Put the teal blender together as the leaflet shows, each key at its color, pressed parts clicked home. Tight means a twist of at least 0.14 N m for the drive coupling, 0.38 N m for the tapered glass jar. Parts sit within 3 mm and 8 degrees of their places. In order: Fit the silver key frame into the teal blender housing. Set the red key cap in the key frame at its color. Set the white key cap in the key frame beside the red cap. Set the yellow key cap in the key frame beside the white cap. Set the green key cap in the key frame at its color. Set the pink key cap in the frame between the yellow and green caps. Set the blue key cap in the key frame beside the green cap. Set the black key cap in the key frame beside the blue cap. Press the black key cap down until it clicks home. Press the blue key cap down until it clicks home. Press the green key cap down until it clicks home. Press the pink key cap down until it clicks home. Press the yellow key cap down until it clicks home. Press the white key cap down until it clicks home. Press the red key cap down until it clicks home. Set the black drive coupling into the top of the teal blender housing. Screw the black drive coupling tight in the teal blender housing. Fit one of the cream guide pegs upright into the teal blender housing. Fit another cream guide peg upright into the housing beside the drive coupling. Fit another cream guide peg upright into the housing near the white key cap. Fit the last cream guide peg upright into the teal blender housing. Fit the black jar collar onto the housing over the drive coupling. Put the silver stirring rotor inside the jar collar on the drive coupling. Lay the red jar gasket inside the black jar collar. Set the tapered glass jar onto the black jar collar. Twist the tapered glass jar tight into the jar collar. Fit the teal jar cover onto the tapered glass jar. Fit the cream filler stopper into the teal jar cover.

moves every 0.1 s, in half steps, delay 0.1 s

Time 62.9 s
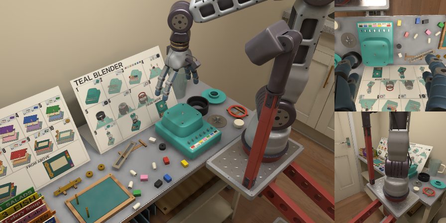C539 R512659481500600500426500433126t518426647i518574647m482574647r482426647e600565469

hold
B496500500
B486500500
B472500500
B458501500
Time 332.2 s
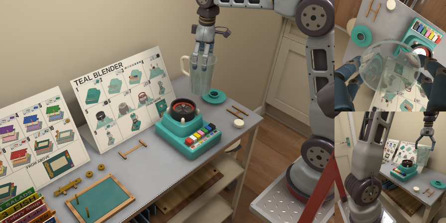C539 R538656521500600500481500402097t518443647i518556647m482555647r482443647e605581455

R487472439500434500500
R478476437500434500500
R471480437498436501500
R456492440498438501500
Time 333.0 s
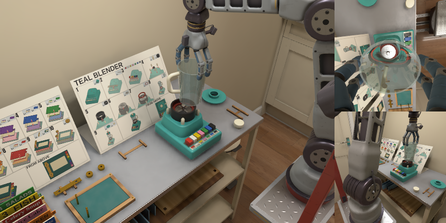C539 R525652499500600501561500421097t518443647i518556647m482555647r482443647e603580448

R480510499500488500500
R491504501
hold
R500498500499500503500
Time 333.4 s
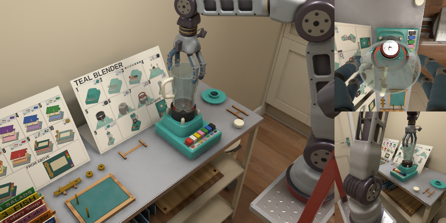C539 R519655498501600500570500429097t518443647i518556647m482555647r482443647e599582450

hold
hold
R502500499498502501500
R502504499498504501500
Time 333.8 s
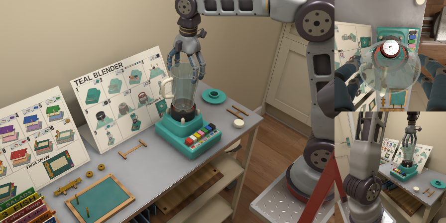C539 R519655498500600500570500429097t518443647i518556647m482555647r482443647e599581449

R502506499497504499500
R501504497
R499500498498502501500
R500498500
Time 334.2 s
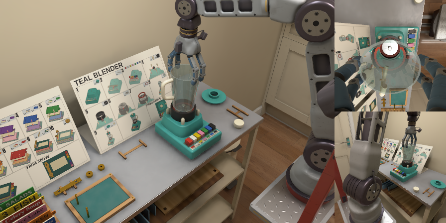C539 R520656498500600499568499427097t518443647i518556647m482555647r482443647e599581450

hold
hold
R500498500
R502502499503500501500
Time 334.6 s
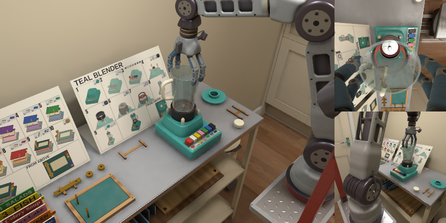C539 R520657498499600498568499427097t518443647i518556647m482555647r482443647e599581450

R503504501
R500502500500500500500
R500502500
R500502500
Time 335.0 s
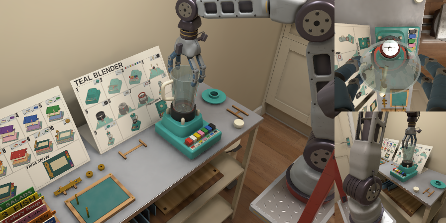C539 R520658498499600499568500427097t518443647i518556647m482555647r482443647e599581450

R502502499
R500502500
hold
R500498500
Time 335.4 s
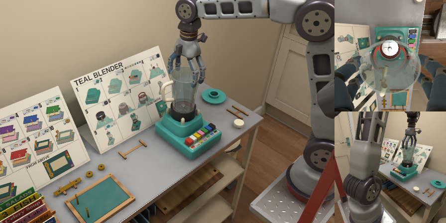C539 R520659498500600499568500427097t518443647i518556647m482555647r482443647e599581450

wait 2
R500500500t500510501i500481501m500481501r500521501
Rt500503501i500494501m500494501r500507501
Rt500499500i500501500m500501500r500499500
hold
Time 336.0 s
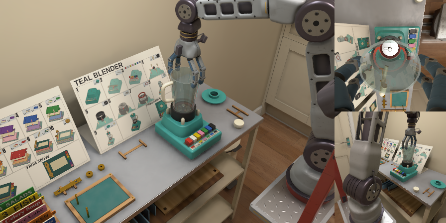C539 R520659498500600499568500427099t518442648i518557647m482556647r482442647e599581450

Rr500499500
Rt500499500i500501500m500501500
Rt500497500i500502500m500503500r500498500
Rt500493500i500507500m500507500r500494500
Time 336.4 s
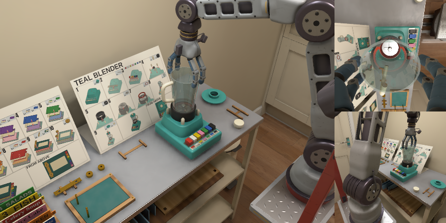C539 R520659498499600499568500427103t518440647i518559647m482559647r482440647e599581450

Rt500491499i500510500m500510500r500491500
Rt500492500i500510500m500510500r500490500
Rt500495500r500494500
Rt500498500r500498500
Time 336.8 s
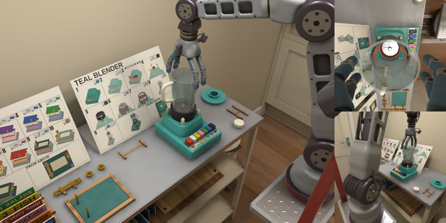C539 R520659498499600499568500427124t518430647i518570647m482570647r482430647e599581450

hold
hold
hold
R500506500
R500512500
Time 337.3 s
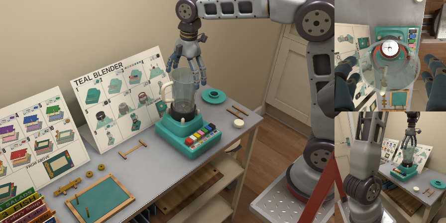C539 R520659498499600499568500427126t518429647i518571647m482571647r482429647e599581450

R500516500502500499500
R501516502502504499500
R498512501502522499500
R498504501500546500500
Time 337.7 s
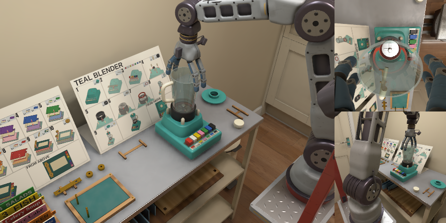C539 R520662498500600500567500426126t518429647i518571647m482571647r482429647e599582450

R500500500500574500500
R503500501500596500500
R500500500500606500500
R500500500500608500500
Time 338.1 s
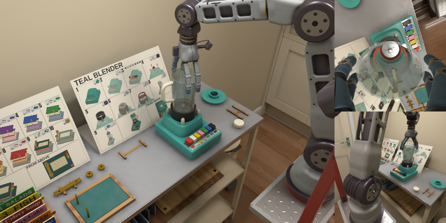C539 R520662498500600500513500401126t518429647i518571647m482571647r482429647e599582450

R500500500500608500500
R500500500500608500500
R500500500500608500500
R500502500500608500500
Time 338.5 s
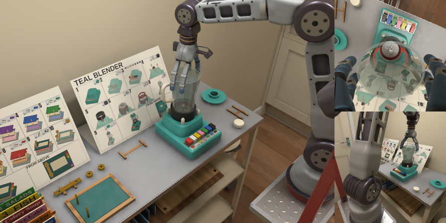C539 R520662498500600500437500422126t518429647i518571647m482571647r482429647e598582450

R500502500500608500500
R498502501500608500500
R498500501500608500500
R500500500500608500500
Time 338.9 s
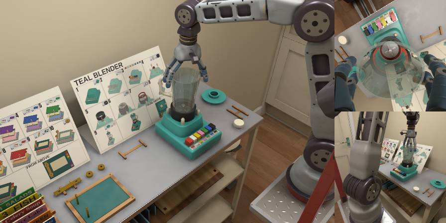C539 R520663498500600500400500491126t518429647i518571647m482571647r482429647e598582450

R500500500501608502500m500500499
R500502500501608502500
R500502500500608500500
R500500500500608500500
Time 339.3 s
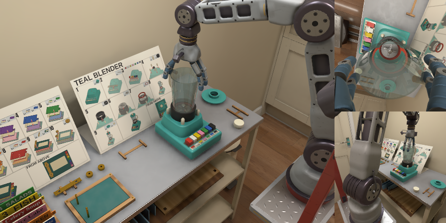C539 R520663498500600500424500565126t518429647i518571647m482571646r482429647e598582450

R501500502500608500500m500499500
R503500501500610500500
R500502500500610500500
R500500500501608502500m500500501
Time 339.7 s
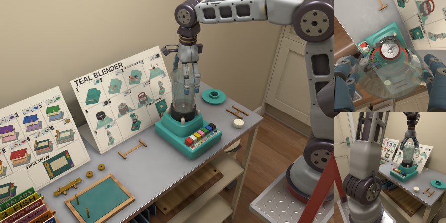C539 R520663498500600500485500599126t518429647i518571647m482571646r482429647e598582450

R500500500501608502500
R502500499500608500500
R500502500500608500500
R500502500500608500500
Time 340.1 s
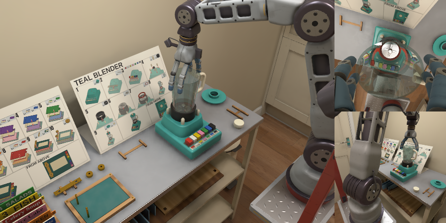C539 R520663498500600500568500573126t518429647i518571647m482572647r482429647e598582450

R502502499500608500500m500499500
R502502499500606500500
R499500498500592500500
R499500498500574500500
